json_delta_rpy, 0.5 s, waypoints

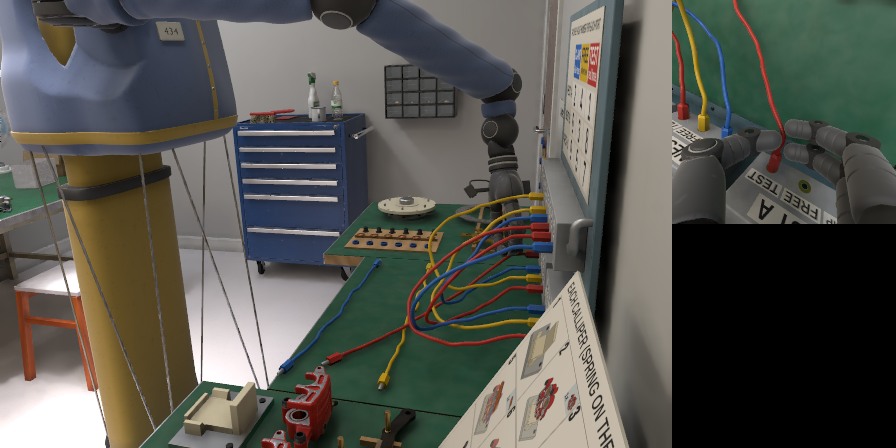R 899 56 91, 18 -31 -93, -33 87 -35, 2, tips 0 -14 158, 15 10 160, -15 11 160. Base. Camera 1048 -1067 499, -42 86 -29, 90 43 -5

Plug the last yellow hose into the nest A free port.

{"arm": {"position": {"x": -26.8, "y": 11.9, "z": 29.4}, "rotation": {"roll": 0.0, "pitch": 0.3, "yaw": 0.0}, "grip": 0.23, "thumb": {"thumb_x": 0.0, "thumb_y": -15.6, "thumb_z": 0.9}, "index": {"index_x": 0.0, "index_y": 18.0, "index_z": 0.0}, "middle": {"middle_x": 0.0, "middle_y": 16.5, "middle_z": 0.1}}, "base": {"forward": 0.2, "left": 0.2, "turn_left": 0.0}}
